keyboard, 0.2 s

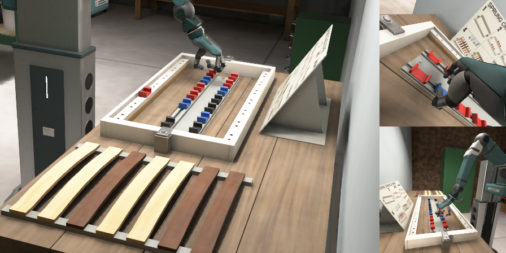R 111 604 1879, -5 100 2, 96 5 -28, 22, tips 16 21 106, 17 73 108, 6 44 75. Base. Camera 649, 3 40 92, 100 -7 0

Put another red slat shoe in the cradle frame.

B 24 0 0.0
